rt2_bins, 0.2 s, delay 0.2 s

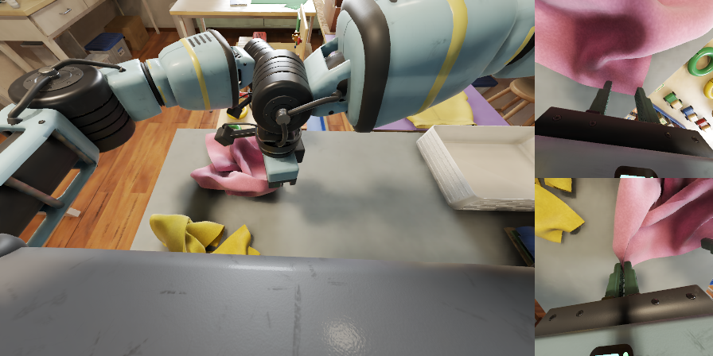R 398 -7 87, -1 0 -100, 98 19 -1, 4. L 590 24 24, 0 -2 -100, 90 43 -1, 40. Base. Camera 202 3 428, 51 2 -86, 4 -100 0

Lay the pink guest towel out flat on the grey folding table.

0 128 128 128 128 128 128 253 128 128 126 128 128 128 162 128 128 128
